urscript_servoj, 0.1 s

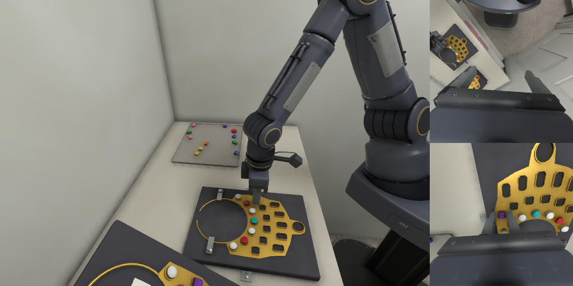R joints 13 25 -17 112 -18 36 36, 380 -378 38, 0 0 -100, 76 65 0, 25. L joints -42 24 5 55 -17 115 42, 376 31 467, 0 0 -100, 0 100 0, 110. Torso joints 505. Base. Camera 722 -117 518, -50 -65 -57, -77 64 -5
servoj([0.2195, 0.4317, -0.2952, 1.9526, -0.3141, 0.6316, 0.6215]) # right
rq_move(197) # right
servoj([-0.7366, 0.4242, 0.0889, 0.9520, -0.3018, 2.0119, 0.7265]) # left
rq_move(0) # left
set_torso([0.505])
set_base([0.000, 0.000, 0.0000])

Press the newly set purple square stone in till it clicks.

servoj([0.2111, 0.4009, -0.2977, 1.9507, -0.3164, 0.6657, 0.6186]) # right
set_base([0.000, 0.000, 0.0003])
